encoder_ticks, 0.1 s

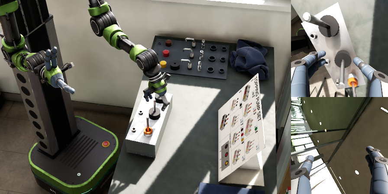R joints 21 -18 142 3 -30 -3, 491 -376 628, 68 -24 69, -65 24 72, 126, tips 0 -75 146, 12 74 147, -12 74 147. L joints -21 19 79 -6 -64 -169, 598 34 168, -10 2 -100, 98 -18 -10, 69, tips 0 44 145, 12 -42 147, -12 -42 147. Torso joints 791. Base. Camera 1312 -1076 1551, -40 58 -71, 84 55 -3
2291,1846,3661,2082,1707,2017,126,0,-75,146,12,74,147,-12,74,147,1813,2261,2946,1975,1323,127,69,0,44,145,12,-42,147,-12,-42,147,791,0,0,2048

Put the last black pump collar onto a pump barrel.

2291,1846,3661,2081,1707,2018,126,0,-75,146,12,74,147,-12,74,147,1875,2173,3090,1934,1282,188,75,0,47,145,12,-46,147,-12,-46,146,791,0,0,2048
